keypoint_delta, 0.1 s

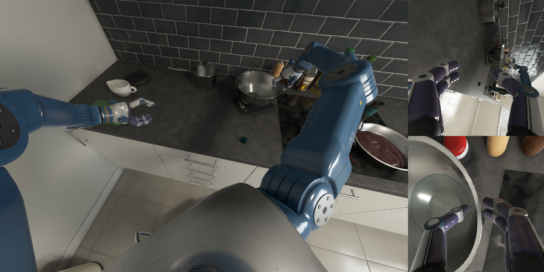R 435 488 689, -14 93 34, 99 15 0, 23, tips 0 -21 145, 12 19 146, -12 20 146. L -233 429 425, 68 46 57, 45 -88 17, 60, tips 0 39 146, 12 -38 147, -12 -38 146. Camera 1505, 1 82 57, 100 -1 0

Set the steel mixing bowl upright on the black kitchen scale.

R500498500485498500516503500t500488500i500513500m500512500 L500500500502496501498504499t500500500i500499500m500500500
